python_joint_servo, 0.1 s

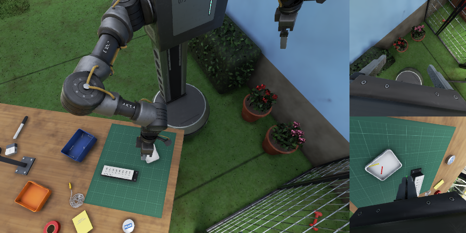R joints 97 46 -132 113 -74 -30 96, 465 -461 83, 19 -44 -88, 86 -36 37, 2. L joints 148 18 -126 134 -71 28 -137, 403 267 384, 14 39 -91, 59 -77 -24, 110. Torso joints 741. Base. Camera 725 -423 883, -41 21 -89, 50 87 -3
right.servo_j([1.692, 0.795, -2.299, 1.969, -1.292, -0.527, 1.670])
right.gripper.move(0.002)
left.servo_j([2.574, 0.309, -2.196, 2.345, -1.236, 0.487, -2.393])
left.gripper.move(0.110)
torso.move(0.741)
base.move(0.000, 0.000, 0.000)

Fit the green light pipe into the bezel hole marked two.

right.servo_j([1.703, 0.903, -2.269, 2.005, -1.260, -0.617, 1.892])
right.gripper.move(0.004)
base.move(0.000, 0.000, 0.001)
